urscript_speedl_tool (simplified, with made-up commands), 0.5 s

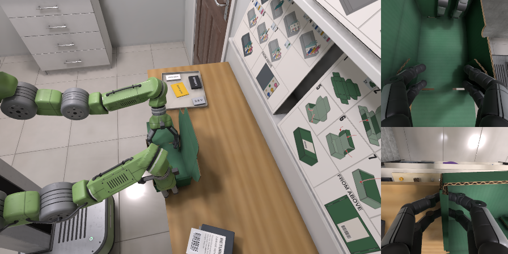R -45 836 322, 17 98 6, -25 -1 97, 3, tips 18 -10 143, 18 9 143, -18 9 143, -18 -10 143. L -83 833 500, 13 84 -53, -97 0 -23, 74, tips 18 45 147, 18 -45 147, -18 -45 146, -18 45 147. Base. Camera 862, 3 81 59, 100 -4 0

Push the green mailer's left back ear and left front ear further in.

right: speedl(in_tool([0.000, 0.000, 0.000, 0.00, 0.00, 0.00]), a=5)
right: rq_move(255)
right: set_thumb([0.000, -0.007, 0.004])
right: set_index([0.000, 0.009, 0.007])
right: set_middle([0.000, 0.006, 0.005])
right: set_ring([0.000, -0.007, 0.007])
left: speedl(in_tool([-0.091, -0.016, -0.059, 0.00, 0.00, 0.00]), a=5)
left: rq_move(100)
left: set_thumb([0.000, 0.000, 0.000])
left: set_index([0.000, 0.000, 0.000])
left: set_middle([0.000, 0.000, 0.000])
left: set_ring([0.000, 0.000, 0.000])
set_base([0.000, 0.000, 0.000])
